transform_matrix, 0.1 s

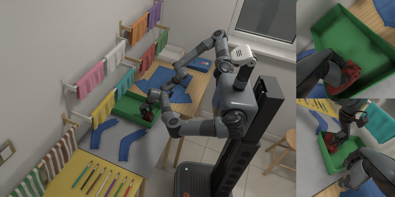R 409 -296 126, 0 0 -100, 95 30 0, 35, tips 17 21 124, 26 72 125, 6 72 125, -15 73 121. L 514 -167 63, -36 11 -93, -89 27 37, 5, tips 16 -36 123, 24 -57 124, 6 -59 124, -13 -52 121. Base. Camera 465 1039 1346, 4 -73 -68, -99 -12 7
right matrix: -0.305 0.952 -0.001 0.409 0.952 0.305 0.001 -0.296 0.001 -0.001 -1.000 0.126; gripper: 0.035; thumb: 0.017 0.021 0.124; index: 0.026 0.072 0.125; middle: 0.006 0.072 0.125; ring: -0.015 0.073 0.121
left matrix: -0.293 -0.886 -0.359 0.514 -0.956 0.273 0.106 -0.167 0.004 0.374 -0.927 0.063; gripper: 0.005; thumb: 0.016 -0.036 0.123; index: 0.024 -0.057 0.124; middle: 0.006 -0.059 0.124; ring: -0.013 -0.052 0.121
base: 0.000 0.000 0.000

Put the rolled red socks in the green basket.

right matrix: -0.305 0.952 -0.001 0.409 0.952 0.305 0.001 -0.296 0.002 -0.001 -1.000 0.126; thumb: 0.017 0.020 0.124; index: 0.026 0.073 0.125
left matrix: -0.292 -0.835 -0.466 0.515 -0.956 0.260 0.133 -0.165 0.010 0.485 -0.874 0.056; gripper: 0.000; thumb: 0.021 -0.069 0.108; index: 0.023 -0.040 0.116; middle: 0.006 -0.048 0.120; ring: -0.013 -0.052 0.120
